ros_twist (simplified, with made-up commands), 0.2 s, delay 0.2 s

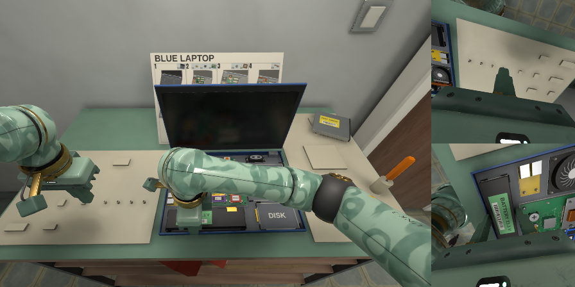R 340 50 26, -1 0 -100, 100 1 -1, 55. L 360 295 103, 0 0 -100, -1 100 0, 0. Base. Head -1 47. Camera 151 -1 508, 68 -1 -73, -1 -100 0

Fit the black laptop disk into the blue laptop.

right_twist: {linear: {x: 0.000, y: -0.010, z: 0.043}, angular: {x: 0.00, y: 0.00, z: 0.00}}
right_gripper: {position: 0.055}
left_twist: {linear: {x: 0.000, y: 0.000, z: 0.000}, angular: {x: 0.00, y: 0.00, z: 0.00}}
left_gripper: {position: 0.000}
cmd_vel: {linear: {x: 0.000, y: 0.000}, angular: {z: 0.00}}
head: {pan: 0.00, tilt: 0.00}
